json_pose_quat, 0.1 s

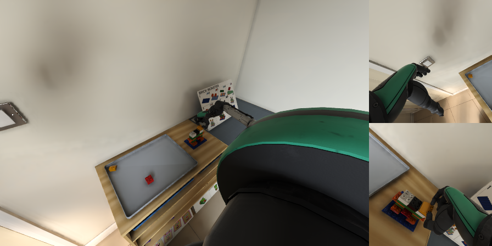R 454 -612 107, 2 -1 -100, 100 2 2, 11, tips 17 29 106, 18 65 108, 6 45 63, -10 43 56, -22 42 51. L 493 72 521, 1 1 -100, -100 0 -1, 96, tips 15 12 123, 21 -106 124, 4 -106 125, -13 -107 122, -28 -104 102. Base. Head -45 37. Camera 70 -61 644, 55 -57 -61, -71 -70 2
{"right": {"position": [0.454, -0.612, 0.107], "rotation": [0.009, 0.700, 0.714, 0.002], "gripper": 0.011, "thumb": [0.017, 0.029, 0.106], "index": [0.018, 0.065, 0.108], "middle": [0.006, 0.045, 0.063], "ring": [-0.010, 0.043, 0.056], "little": [-0.022, 0.042, 0.051]}, "left": {"position": [0.493, 0.072, 0.521], "rotation": [0.006, -0.707, 0.707, 0.000], "gripper": 0.096, "thumb": [0.015, 0.012, 0.123], "index": [0.021, -0.106, 0.124], "middle": [0.004, -0.106, 0.125], "ring": [-0.013, -0.107, 0.122], "little": [-0.028, -0.104, 0.102]}, "base": [0.000, 0.000, 0.000], "head": [-0.789, 0.642]}

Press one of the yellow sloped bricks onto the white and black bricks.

{"right": {"position": [0.452, -0.608, 0.095], "rotation": [0.016, 0.700, 0.714, -0.011], "gripper": 0.000, "thumb": [0.018, 0.037, 0.104], "index": [0.019, 0.057, 0.105]}, "left": {"position": [0.494, 0.072, 0.521]}}
